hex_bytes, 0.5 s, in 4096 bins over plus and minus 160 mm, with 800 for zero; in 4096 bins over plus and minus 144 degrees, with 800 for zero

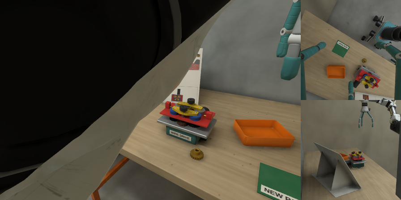R 235 55 218, 0 100 0, -83 0 56, 153, tips 0 -83 200, 72 41 200, -72 41 200. Base. Camera 1205, -2 42 90, 100 5 0

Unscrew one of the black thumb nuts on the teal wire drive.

71D98B82B8027FC8265B28008FA8007337848008CD784800800800800
